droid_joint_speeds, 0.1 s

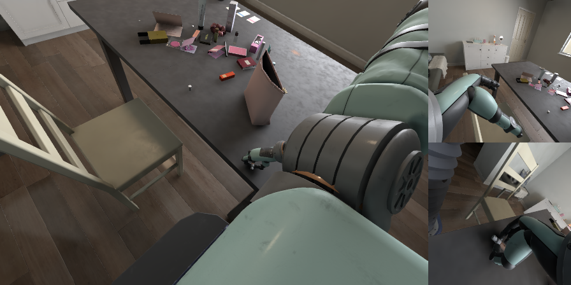R joints 148 106 134 134 94 40 -56, 179 -368 -3, 0 0 -100, 89 46 0, 3, tips 14 28 90, 15 49 91, 5 37 62. L joints 76 50 -28 96 105 -78 89, 578 59 375, -14 -78 -60, -99 13 6, 81, tips 13 10 103, 18 -89 104, 3 -89 105. Torso joints 197. Camera 138 -53 542, 30 -44 -85, -69 -72 13

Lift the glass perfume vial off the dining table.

[0.00, 0.00, 0.00, 0.00, 0.00, 0.00, 0.00, 1.00, -0.005, 0.010, -0.008, 0.005, -0.014, -0.008, 0.000, 0.000, 0.000, 0.00, 0.00, 0.00, 0.00, 0.00, 0.00, 0.00, 0.00, 0.000, 0.000, 0.000, 0.000, 0.000, 0.000, 0.000, 0.000, 0.000, 0.000]
